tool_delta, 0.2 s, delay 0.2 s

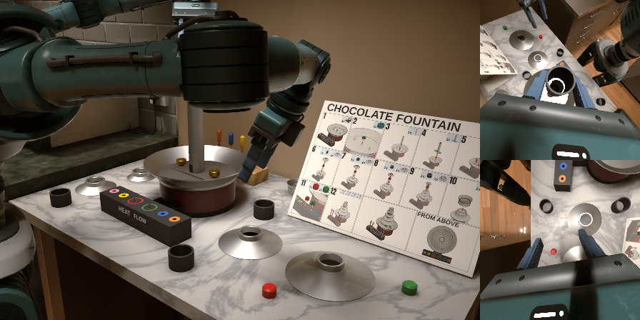R 27 276 764, -38 91 17, 42 1 91, 70. L -106 91 1086, 2 70 -71, -100 -1 -3, 49. Base. Camera 487, 0 32 95, 100 -1 0

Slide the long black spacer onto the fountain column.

L490501510500500500498 B500500500
